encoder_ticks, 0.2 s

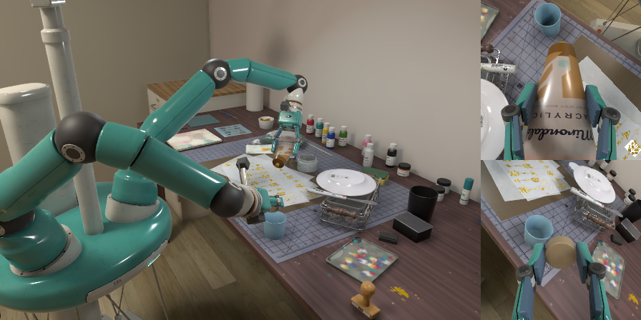R joints -27 53 85 60 44 -142, 499 223 949, -6 86 -50, 85 31 43, 38. L joints 54 28 65 17 96 44, 374 524 964, 15 -59 -79, -98 -18 -6, 60. Torso joints 478. Camera 909 -496 1443, -52 75 -41, 82 57 -1
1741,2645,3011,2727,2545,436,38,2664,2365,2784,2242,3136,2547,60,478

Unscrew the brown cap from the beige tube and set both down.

1735,2649,3005,2688,2503,531,28,2670,2367,2719,2157,3118,2531,50,478
